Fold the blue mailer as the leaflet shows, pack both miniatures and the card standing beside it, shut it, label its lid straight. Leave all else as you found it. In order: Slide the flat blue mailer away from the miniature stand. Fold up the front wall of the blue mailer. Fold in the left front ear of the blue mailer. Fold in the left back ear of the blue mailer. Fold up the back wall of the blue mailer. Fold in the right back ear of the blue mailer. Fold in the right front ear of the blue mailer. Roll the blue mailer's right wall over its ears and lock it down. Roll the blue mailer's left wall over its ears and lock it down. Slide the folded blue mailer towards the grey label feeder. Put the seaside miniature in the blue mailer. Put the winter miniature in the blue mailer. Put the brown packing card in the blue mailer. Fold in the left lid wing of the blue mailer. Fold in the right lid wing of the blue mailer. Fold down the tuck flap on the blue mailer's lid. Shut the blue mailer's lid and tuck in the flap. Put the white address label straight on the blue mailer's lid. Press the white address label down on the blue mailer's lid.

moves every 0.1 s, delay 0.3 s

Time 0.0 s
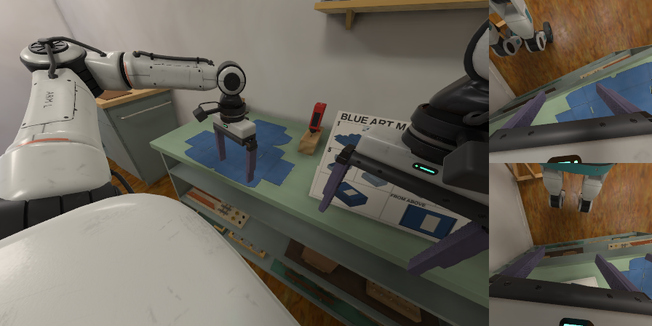C540 R549568286500600500433500574128e593528232 L490588350500600500433500574128e417515334 E548539

hold
B500500502
B500500506
B500500512
B500500518
B500500524
L499500500 B500500530
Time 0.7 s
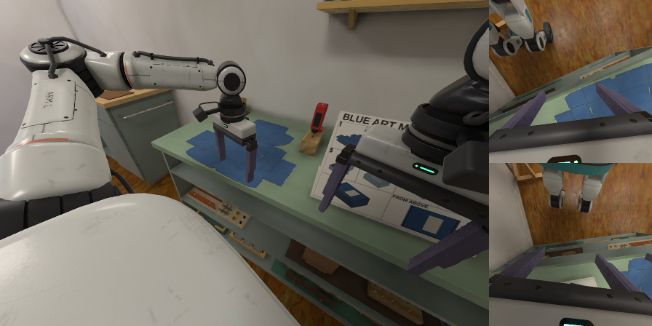C540 R549568286500600500433500574128e593528231 L490588350500600500433500574128e417515335 E548539

B500500536
B500500542
R499500501 B500500547
B500500551
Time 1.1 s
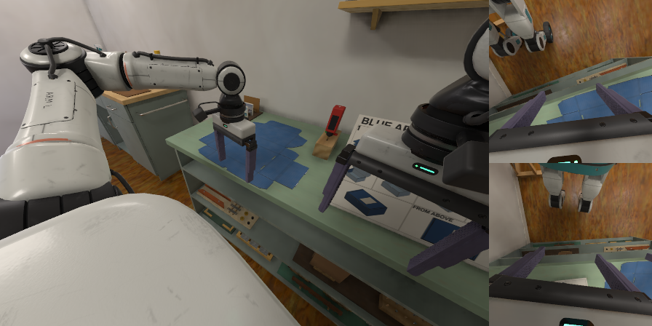C540 R549568286500600500433500574128e593528230 L490588350500600500433500574128e418515335 E548539

B500500556
L499500500 B500500560
B500500564
B500500568
